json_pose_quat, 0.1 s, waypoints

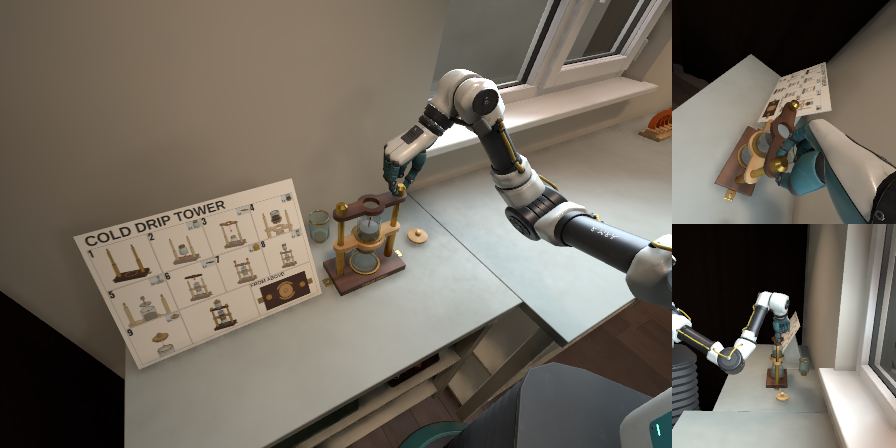R 491 -355 252, 0 0 -100, 67 74 0, 8, tips 8 30 125, 21 62 126, 6 45 70, -10 41 63, -21 41 56. Base. Camera 369 200 662, 33 -64 -69, -89 -46 1
{"arm": {"position": [0.491, -0.355, 0.252], "rotation": [0.001, 0.357, 0.934, 0.000], "gripper": 0.008, "thumb": [0.008, 0.030, 0.125], "index": [0.021, 0.062, 0.126], "middle": [0.006, 0.045, 0.070], "ring": [-0.010, 0.041, 0.063], "little": [-0.021, 0.041, 0.056]}, "base": [0.000, 0.000, 0.000]}

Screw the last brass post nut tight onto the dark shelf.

{"arm": {"position": [0.491, -0.355, 0.253], "rotation": [0.001, 0.358, 0.934, 0.000], "gripper": 0.000, "thumb": [0.017, 0.043, 0.121], "index": [0.019, 0.050, 0.121], "middle": [0.006, 0.045, 0.069], "ring": [-0.010, 0.041, 0.062]}, "base": [0.001, 0.000, -0.001]}
